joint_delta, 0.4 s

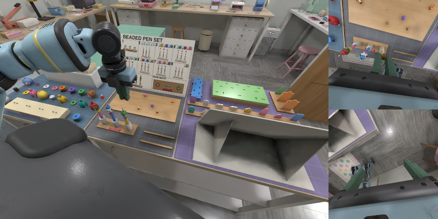R joints 25 116 19 103 120 -99 20, 389 -467 352, 0 0 -100, 0 -100 0, 110. L joints 116 71 -82 117 93 -97 62, 432 360 174, 0 1 -100, 27 -96 -1, 13. Torso joints 402. Base. Head 30 48. Camera 184 39 515, 58 33 -74, 50 -87 0

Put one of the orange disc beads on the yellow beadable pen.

R501500500500500500500500 L497525509553514496530498 B500500500 E499500
